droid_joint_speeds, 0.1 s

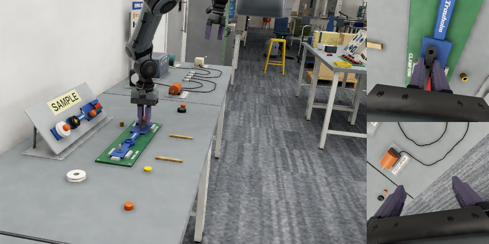R joints -16 107 1 130 -63 1 -24, 339 -409 306, 8 3 -100, -38 -92 -6, 94. L joints 61 62 -108 102 -49 -21 48, 337 352 46, 0 0 -100, 97 22 0, 17. Torso joints 567. Base. Camera -288 1481 508, 36 -87 -33, -92 -40 6

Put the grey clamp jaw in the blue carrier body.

[0.00, 0.00, 0.00, 0.00, 0.00, 0.00, 0.00, 0.00, -0.03, -0.03, 0.00, -0.04, 0.03, 0.00, -0.02, 1.00, 0.000, 0.000, 0.000, 0.00]
